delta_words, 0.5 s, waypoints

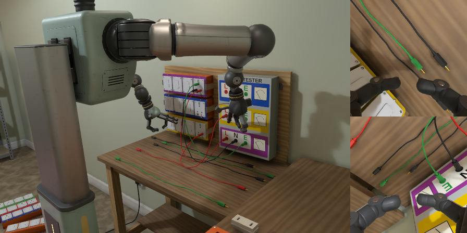R 260 426 1203, 15 98 11, -14 -9 99, 20, tips 0 -20 129, 23 98 133, 0 18 131, -23 103 129. L -113 532 1579, 38 92 3, -92 38 7, 21, tips 0 20 129, 23 -102 129, 0 -18 131, -23 -102 129. Base. Camera 626, -2 28 96, 100 6 0

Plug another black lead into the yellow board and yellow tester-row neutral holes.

R right 47 down 84 near 68 tipaway 1 cw 31 tipleft 6t500500500i500504496m500500500r500500501 L left 23 down 11 near 5 tipnear 6 ccw 29 tipleft 10 open 1t500500500i500500500m500500500r500500500 B500500500
